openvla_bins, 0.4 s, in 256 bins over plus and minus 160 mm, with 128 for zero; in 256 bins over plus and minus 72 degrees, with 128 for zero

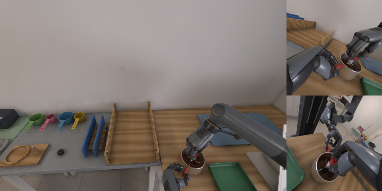R 232 261 592, -1 80 59, -90 25 -35, 17, tips 17 30 123, 25 63 124, 6 63 125, -14 43 56. L 170 332 568, 72 13 68, 55 49 -68, 18, tips 17 -29 123, 25 -64 125, 6 -64 124, -13 -40 66. Base. Camera 648, 0 -81 -59

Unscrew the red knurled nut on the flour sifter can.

128 128 128 128 91 101 6 128 128 128 128 128 128 128 128 128 128 128 128 128 128 128 128 128 128 48 128 128 128 128 128 128 128 128 128 128 128 128 128 128 128
